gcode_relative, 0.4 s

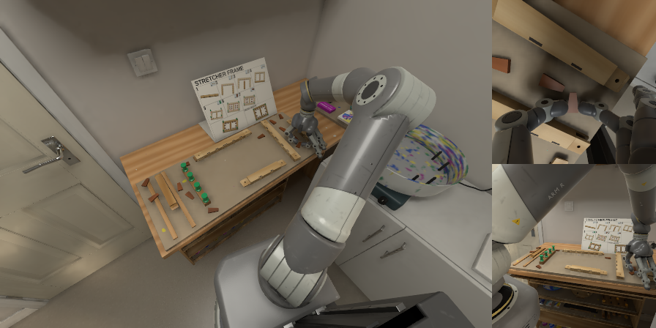R 540 -347 25, -4 -3 -100, -78 -63 5, 15, tips 0 -22 158, 30 109 169, 0 17 160, -30 109 169. Camera 11 130 692, 59 -22 -78, -35 -94 0

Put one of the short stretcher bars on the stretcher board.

G91 G1 X11.6 Y-14.5 Z44.6 A0.0 B0.0 C13.7 S24.5
M100 (thumb) 0.0 -1.1 0.0
M100 (index) 0.0 13.4 -10.4
M100 (middle) 0.0 2.7 0.0
M100 (ring) 0.0 13.7 -10.5
